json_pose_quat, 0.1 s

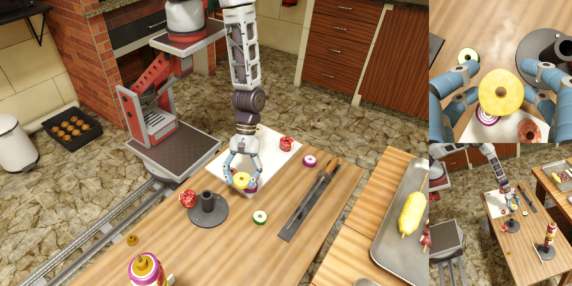R 736 -367 122, 23 -45 -86, -89 -45 -1, 46, tips 18 -31 147, 18 31 147, -18 32 147, -18 -32 147. Base. Camera 1068 -861 826, -49 55 -68, 77 63 -4
{"arm": {"position": [0.736, -0.367, 0.122], "rotation": [0.137, 0.821, -0.506, 0.227], "gripper": 0.046, "thumb": [0.018, -0.031, 0.147], "index": [0.018, 0.031, 0.147], "middle": [-0.018, 0.032, 0.147], "ring": [-0.018, -0.032, 0.147]}, "base": [0.000, 0.000, 0.000]}

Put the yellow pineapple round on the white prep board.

{"arm": {"position": [0.726, -0.315, 0.105], "rotation": [0.129, 0.839, -0.477, 0.228], "middle": [-0.018, 0.027, 0.146], "ring": [-0.018, -0.027, 0.146]}}
